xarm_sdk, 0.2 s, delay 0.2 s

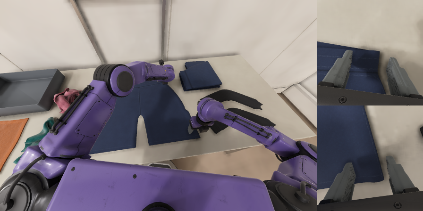R 341 -176 845, -6 -1 -100, 22 -97 0, 55. L 711 34 850, 60 14 -79, 23 -97 0, 60. Base. Head 6 57. Camera 120 7 1415, 54 5 -84, 10 -100 0
right.set_servo_cartesian([341.4, -175.6, 845.0, 180.0, 3.4, 12.9])
right.set_gripper_position(497)
left.set_servo_cartesian([711.1, 34.1, 849.9, 179.8, -38.0, 13.4])
left.set_gripper_position(543)
base.move(0.0, 0.0, 0.0)
head.move(5.6, 57.4)

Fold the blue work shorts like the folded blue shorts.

right.set_servo_cartesian([340.5, -175.8, 841.8, 180.0, 3.2, 12.9])
left.set_servo_cartesian([711.3, 34.0, 847.7, 179.8, -38.1, 13.4])
head.move(5.6, 57.5)
